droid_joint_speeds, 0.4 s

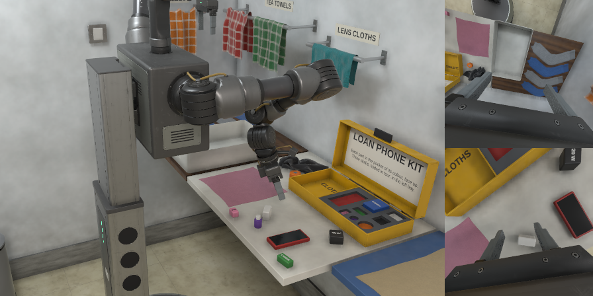R joints 96 5 -131 134 -72 -33 59, 390 -171 876, 31 -11 -94, -35 -94 0, 62. L joints -7 147 17 100 -79 55 119, 398 455 1318, 0 0 -100, 0 100 0, 110. Torso joints 770. Base. Camera -403 -1389 1648, 39 83 -39, 90 -43 1

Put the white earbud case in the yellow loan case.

[-0.05, -0.26, 0.06, 0.03, -0.05, 0.13, 0.43, 0.36, 0.00, 0.00, 0.00, 0.00, 0.00, 0.00, 0.00, 0.00, 0.000, 0.000, 0.000, 0.000]
